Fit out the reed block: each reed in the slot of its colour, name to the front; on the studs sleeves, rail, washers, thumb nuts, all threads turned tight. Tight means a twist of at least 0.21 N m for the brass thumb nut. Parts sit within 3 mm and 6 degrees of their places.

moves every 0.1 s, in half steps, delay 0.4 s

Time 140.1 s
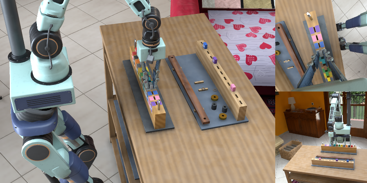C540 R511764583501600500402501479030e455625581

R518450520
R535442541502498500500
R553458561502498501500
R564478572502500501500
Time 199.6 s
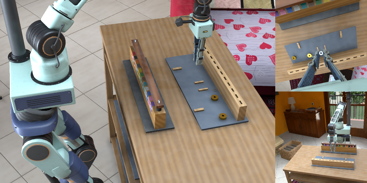C540 R556751609502600500476501597015e476647607

R417500562
R417500562
R416500561e445480512
R415500563500502502500
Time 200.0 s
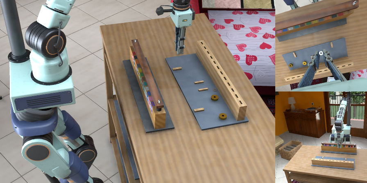C540 R535749624502600500478500597015e459636611

R413502563
R416502561
R420506558
R430514551
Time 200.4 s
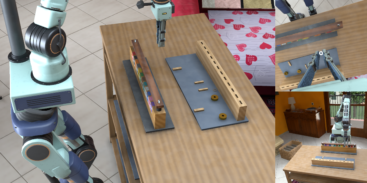C540 R517749638502600500478500598015e446631613

R445522543
R471518522
R491512506
hold
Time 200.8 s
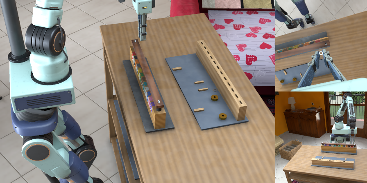C540 R499751650501600500478500598015e437629614

R500502500
hold
hold
R500502500
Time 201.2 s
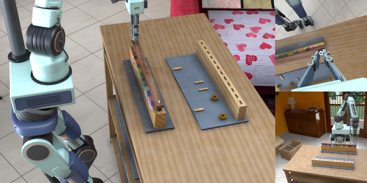C540 R495753653501600501479500598015e437630615

R500504500
R500506500
R502506500
R502504500
R502504500
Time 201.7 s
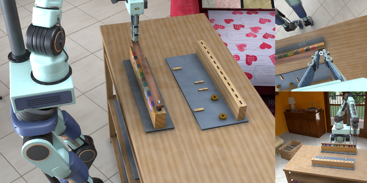C540 R495754653501600501478500598015e437630616

R500506500
R500506500
hold
hold
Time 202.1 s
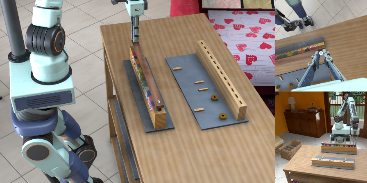C540 R495755653501600501478500598015e437630616

hold
R500504500
R500508500
hold
hold
